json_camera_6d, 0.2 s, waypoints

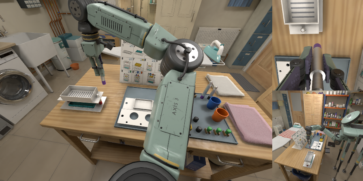R -175 -95 521, 1 74 67, 12 -67 73, 17. Base. Head 8 42. Camera 493, 0 -74 -68
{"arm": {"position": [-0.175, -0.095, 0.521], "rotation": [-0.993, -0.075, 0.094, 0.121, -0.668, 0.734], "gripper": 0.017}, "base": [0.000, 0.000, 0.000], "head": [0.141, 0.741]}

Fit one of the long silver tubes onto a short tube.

{"arm": {"position": [-0.228, -0.096, 0.514], "rotation": [-0.993, -0.078, 0.091, 0.120, -0.672, 0.731], "gripper": 0.008}, "base": [0.000, 0.000, 0.000], "head": [0.142, 0.741]}
